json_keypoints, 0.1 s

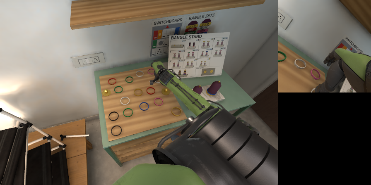R 556 -505 99, 40 -25 -88, 81 -34 47, 74, tips 15 2 124, 21 91 125, 4 91 126, -12 92 122. Base. Head -37 53. Camera 109 -45 707, 48 -36 -80, -60 -80 0
{"arm": {"points": [507.5, -475.0, 204.7, 517.4, -488.5, 77.0, 593.9, -521.0, 120.9], "thumb": [15.2, 2.1, 124.2], "index": [21.2, 91.1, 125.3], "middle": [3.8, 91.1, 125.7], "ring": [-12.2, 91.7, 121.7]}, "base": [0.0, 0.0, 0.000], "head": [-0.638, 0.927]}

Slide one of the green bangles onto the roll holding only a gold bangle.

{"arm": {"points": [556.3, -437.4, 211.2, 554.6, -443.2, 82.4, 631.6, -484.2, 117.6], "thumb": [15.3, 1.3, 124.1], "index": [21.1, 90.9, 125.3], "middle": [3.8, 90.9, 125.7], "ring": [-12.2, 91.8, 121.7]}}
